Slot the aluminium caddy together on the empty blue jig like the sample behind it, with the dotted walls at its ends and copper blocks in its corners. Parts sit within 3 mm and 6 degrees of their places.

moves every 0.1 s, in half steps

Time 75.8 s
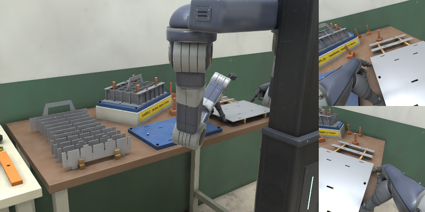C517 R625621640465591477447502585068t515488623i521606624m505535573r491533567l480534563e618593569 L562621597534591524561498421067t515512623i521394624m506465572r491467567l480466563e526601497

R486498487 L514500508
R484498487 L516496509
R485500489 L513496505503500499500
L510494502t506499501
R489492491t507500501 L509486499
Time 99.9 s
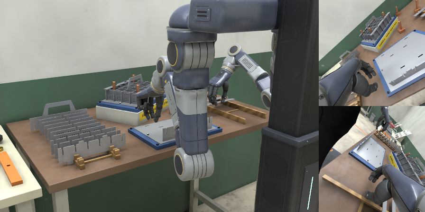C517 R568609612500600500417500444032t515523625i523570625m506570625r490540567l478539560e618592571 L496599530499600505557505418019t515470624i524436625m506436625r491460566l479461560e526607457

L410502451498500499500
L408502450
L408502450497500501500
L408502450497500501500
L410502451496500500500
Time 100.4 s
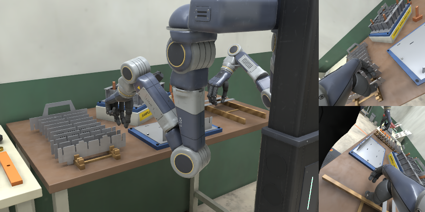C517 R568609612500600500417500444032t515523625i523570625m506570625r490540567l478539560e618592571 L468600516500600502557502418019t515470624i524436625m506436625r490460566l478461559e523608467

L410502451
L415508454498500499500
L425518457498500499500
L451526471
L479528487
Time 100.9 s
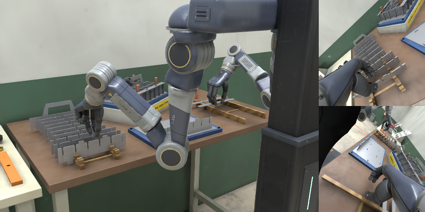C517 R568609612500600500417500444032t515523625i523570625m506570625r490540567l478539560e618592571 L449603505501600501556500417019t515470624i524436625m506436625r490460566l478461559e512606476

L497518497
hold
hold
hold
hold
hold
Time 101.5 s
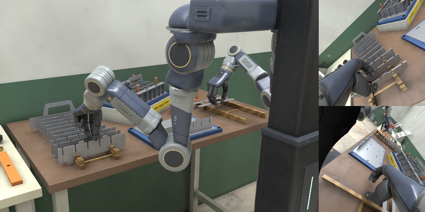C517 R568609612500600500417500444032t515523625i523570625m506570625r490540567l478539560e618592571 L447606505500600500556500417019t515470624i524436625m506436625r490460566l478461559e514607474

hold
L501512498t500496500i500505500m501505500
L499524497500498500500
L501530498t500496500i500505500m500505500
L501528498t500496500i500506500m500506500
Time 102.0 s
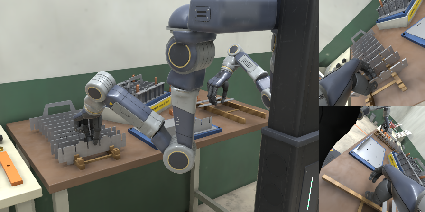C517 R568609612500600500417500444032t515523625i523570625m506570625r490540567l478539560e618592571 L447611505500600500557500418010t515466624i524441626m506441626r490460566l478461559e517607472

L501516498i500505500m500506500
Lt500496501i500506500m500506500
L501500498t500496500i500506499m500505499
Lt500495500i500504500
Lt500498499i499502499m500502499
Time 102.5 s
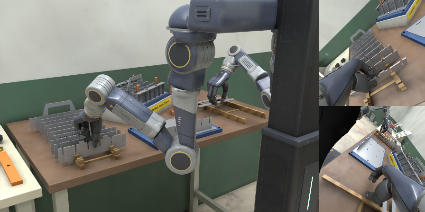C517 R568609612500600500417500444032t515523625i523570625m506570625r490540567l478539560e618592571 L447613505500600500557500418000t515463625i524448626m507448626r490460566l478461559e519607471

Lt502483494i497508497m499508496r500499498l501499499
Lt504469485i496515493m498515492r500500497l501500497
Lt506460477i495520490m498519488
Lr500500497l501500497
Lm497519488r500500497l501500497
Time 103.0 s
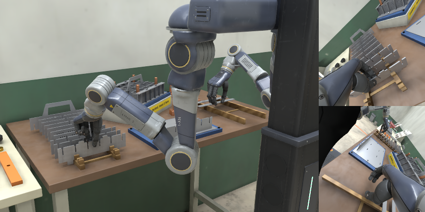C517 R568609612500600500417500444032t515523625i523570625m506570625r490540567l478539560e618592571 L447613505500600500557500418000t515460624i523448625m506448625r491460563l479461556e519607471

Li494520490
Li495521489r499500497l500500498
Ll502502504
Ll502502504
hold
Ll502502504
hold
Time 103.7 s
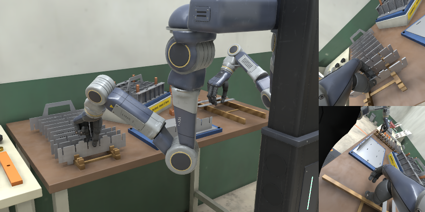C517 R568609612500600500417500444032t515523625i523570625m506570625r490540567l478539560e618592571 L447613505500600500557500418000t515460624i523449625m507448625r490460560l481463558e519607471

Ll502502503
hold
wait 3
L501482498
L501462498
L501434498
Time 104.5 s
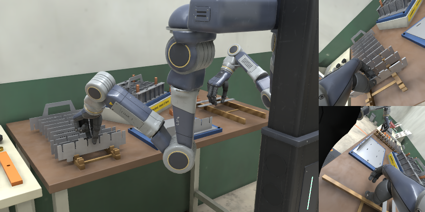C517 R568609612500600500417500444032t515523625i523570625m506570625r490540567l478539560e618592571 L447609505500600500557500418000t515460624i523449625m507449625r490460560l481465561e516607473

L505412504498500499500
L521416526
L539438551
L552466572499500497500
L561488582
